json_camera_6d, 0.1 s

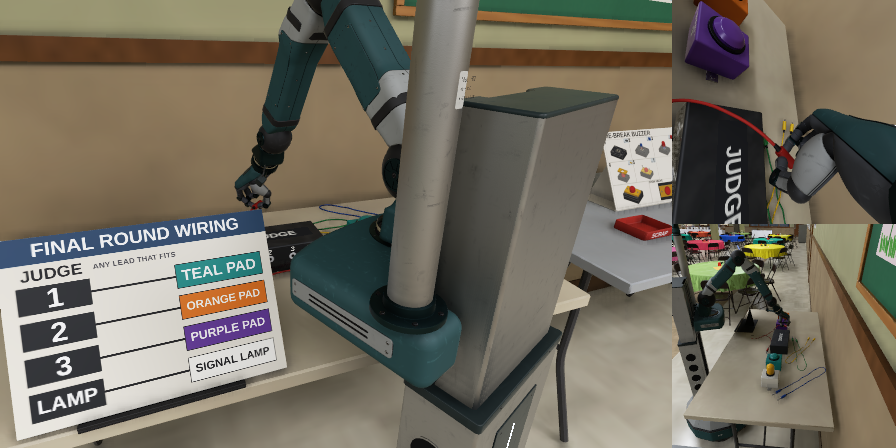R -205 -41 1130, 20 77 61, -89 -12 44, 2, tips 18 34 105, 18 58 107, 7 45 62. Base. Camera 583, 4 -91 -41
{"arm": {"position": [-0.205, -0.041, 1.130], "rotation": [-0.405, 0.629, -0.663, -0.893, -0.115, 0.436], "gripper": 0.002, "thumb": [0.018, 0.034, 0.105], "index": [0.018, 0.058, 0.107], "middle": [0.007, 0.045, 0.062]}, "base": [0.000, 0.000, 0.000]}

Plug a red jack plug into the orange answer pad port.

{"arm": {"position": [-0.205, -0.015, 1.086], "rotation": [-0.309, 0.648, -0.696, -0.928, -0.044, 0.370], "gripper": 0.000, "thumb": [0.018, 0.042, 0.102], "index": [0.020, 0.051, 0.102], "middle": [0.007, 0.045, 0.062]}, "base": [0.000, 0.000, 0.000]}
